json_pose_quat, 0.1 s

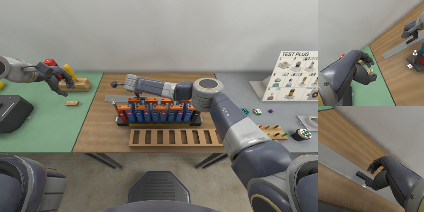R 600 124 58, 1 0 -100, 100 -5 1, 26, tips 15 26 125, 24 68 126, 7 67 125, -10 40 66, -22 39 60. L 450 383 262, 0 0 -100, -100 0 0, 29, tips 14 -25 124, 24 -69 125, 6 -69 125, -10 -40 66, -21 -39 60. Base. Head 0 54. Camera 106 2 627, 58 0 -81, 0 -100 0
{"right": {"position": [0.600, 0.124, 0.058], "rotation": [0.002, 0.724, 0.690, 0.002], "gripper": 0.026, "thumb": [0.015, 0.026, 0.125], "index": [0.024, 0.068, 0.126], "middle": [0.007, 0.067, 0.125], "ring": [-0.010, 0.040, 0.066], "little": [-0.022, 0.039, 0.060]}, "left": {"position": [0.450, 0.383, 0.262], "rotation": [0.002, 0.707, -0.707, 0.000], "gripper": 0.029, "thumb": [0.014, -0.025, 0.124], "index": [0.024, -0.069, 0.125], "middle": [0.006, -0.069, 0.125], "ring": [-0.010, -0.040, 0.066], "little": [-0.021, -0.039, 0.060]}, "base": [0.000, 0.000, 0.000], "head": [-0.001, 0.949]}

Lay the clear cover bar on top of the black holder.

{"right": {"rotation": [0.002, 0.727, 0.687, 0.001], "thumb": [0.015, 0.025, 0.125], "ring": [-0.010, 0.040, 0.065], "little": [-0.021, 0.039, 0.060]}, "left": {"position": [0.450, 0.382, 0.262], "thumb": [0.015, -0.024, 0.124]}}
